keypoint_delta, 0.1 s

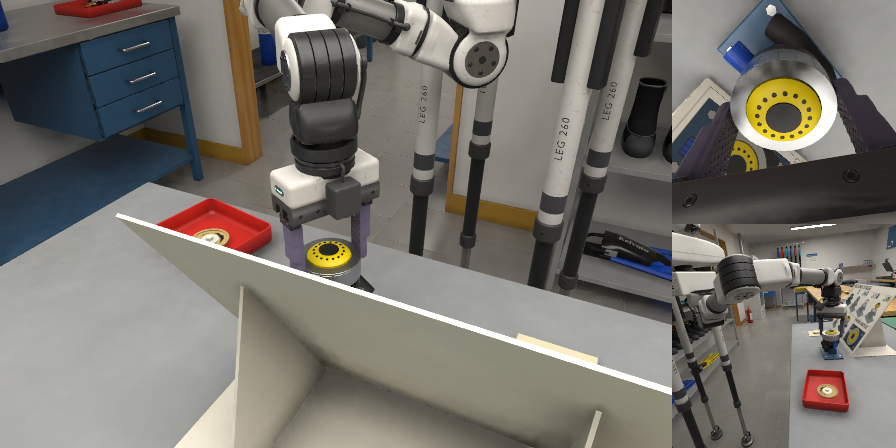R -18 366 508, 0 100 -1, 84 0 54, 74. Camera 462, -1 53 85, 100 3 0

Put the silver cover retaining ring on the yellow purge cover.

R500500499508501507492501497
